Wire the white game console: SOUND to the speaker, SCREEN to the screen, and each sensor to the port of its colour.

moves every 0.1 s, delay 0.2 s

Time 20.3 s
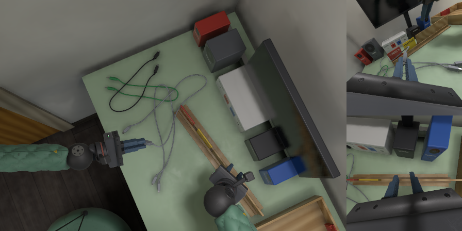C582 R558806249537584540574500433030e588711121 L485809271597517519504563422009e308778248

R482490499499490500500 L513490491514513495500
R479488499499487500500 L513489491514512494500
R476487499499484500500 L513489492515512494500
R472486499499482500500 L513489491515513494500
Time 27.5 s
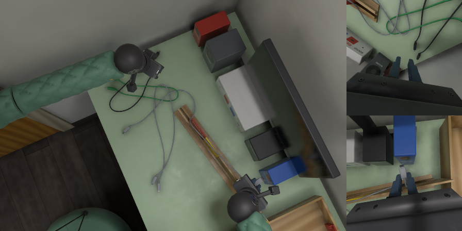C582 R576816238541588525552500415015e588709116 L492810341530593522420512559021e359758277

R502526500500508500500 L495516530512498511500e527467520
R502519500 L497522524509498508500e529479509
R501511500 L498524516505499504500
R500504500 L500520507
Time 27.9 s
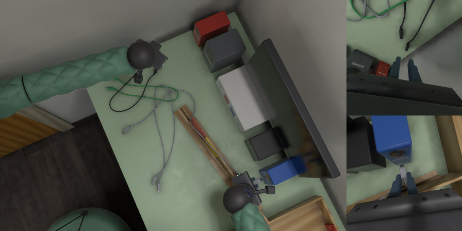C582 R578827238543588520542500409015e587715120 L491816353516592536418492557021e365749283

L499512502
L499505500500500500500
hold
hold
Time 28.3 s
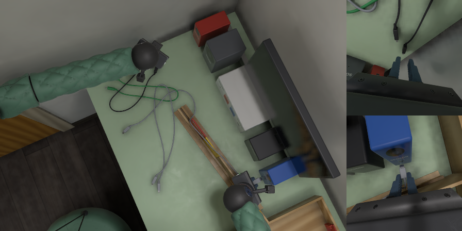C582 R578829238543588520542501409015e586717121 L491824356513591539418488557021e370748283

L499498499
hold
hold
hold
L499497499
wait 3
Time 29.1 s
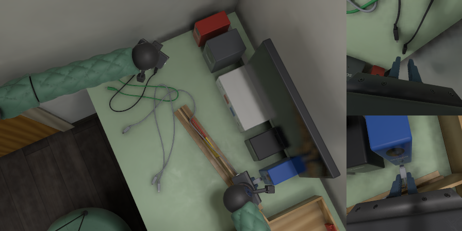C582 R578829238543588520542500409015e586717121 L492824356513591539418488557021e370748283

R499497499500500499500
R500497499
R501497499
R502498500500499499500
R503498501
